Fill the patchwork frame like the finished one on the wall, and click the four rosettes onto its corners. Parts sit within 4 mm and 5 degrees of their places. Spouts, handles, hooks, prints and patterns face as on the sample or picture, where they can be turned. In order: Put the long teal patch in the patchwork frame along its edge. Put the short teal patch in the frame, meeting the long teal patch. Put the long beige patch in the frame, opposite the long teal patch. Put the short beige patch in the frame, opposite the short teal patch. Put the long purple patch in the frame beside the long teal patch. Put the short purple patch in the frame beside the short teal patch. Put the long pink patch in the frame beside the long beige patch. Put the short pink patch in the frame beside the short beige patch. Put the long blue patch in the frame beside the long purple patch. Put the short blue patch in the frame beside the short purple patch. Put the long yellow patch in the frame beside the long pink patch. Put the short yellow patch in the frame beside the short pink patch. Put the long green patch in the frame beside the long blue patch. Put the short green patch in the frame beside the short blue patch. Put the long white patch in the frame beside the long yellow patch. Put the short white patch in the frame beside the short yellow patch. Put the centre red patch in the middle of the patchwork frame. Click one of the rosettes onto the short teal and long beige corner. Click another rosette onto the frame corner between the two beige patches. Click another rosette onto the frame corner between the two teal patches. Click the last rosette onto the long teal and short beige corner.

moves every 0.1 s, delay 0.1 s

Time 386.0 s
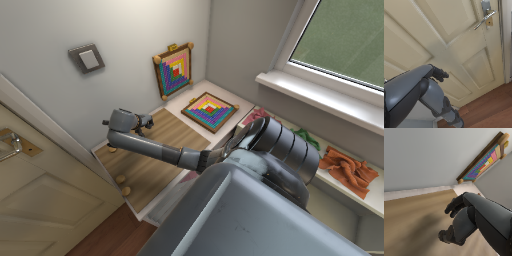C550 R442639364501600500526500597043t516517623i526577624m506577625r487540566e518615307 L340599217501600500576499435096t517513622i529394623m506393625r482393621e420598159 E450551

R450499478e460487496
R450500478
R451502479
R454503480
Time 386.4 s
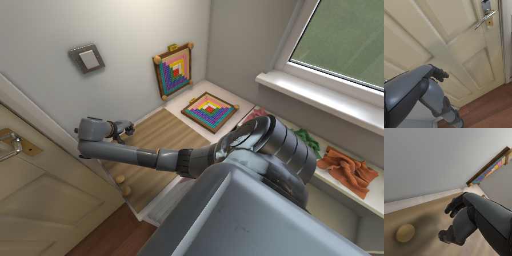C550 R418640354501600499526500597043t516517623i526577624m506577625r487540566e496608305 L340599217501600500576499435096t517513622i529394623m506393625r482393621e420598159 E450551

R459506482e467479497
R471509487e478483502
R484510494e488490502
R494508498
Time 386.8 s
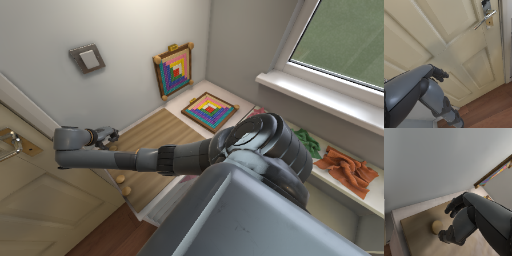C550 R404643349501600499526500597043t516517623i526577624m506577625r487540566e485600304 L340599217501600500576499435096t517513622i529394623m506393625r482393621e420598159 E450551

R499504500
R501502500500500500500
hold
hold
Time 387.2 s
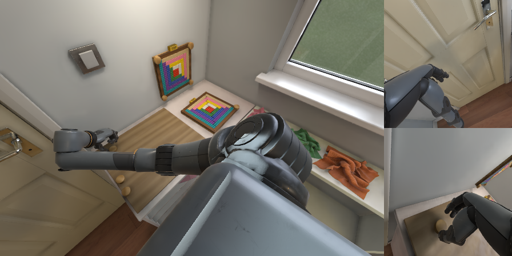C550 R404644348501600499526500597043t516517623i526577624m506577625r487540566e485600304 L340599217501600500576499435096t517513622i529394623m506393625r482393621e420598159 E450551

hold
hold
R500506499
R499512498e501500502
R499513498e501499504
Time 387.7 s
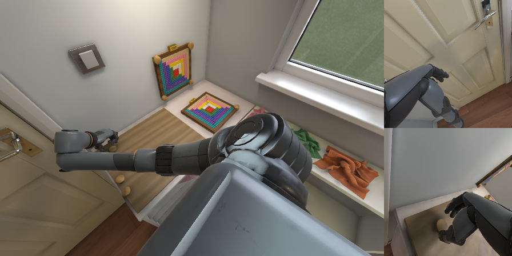C550 R403646348501600499525501597043t516517623i526577624m506577625r487540566e485600304 L340599217501600500576499435096t517513622i529394623m506393625r482393621e420598159 E450551

R500511500e501499503
R501509501e501500501
R501506500t500503500i500498500m500497500
R500504500t500505500i500496500m500495500
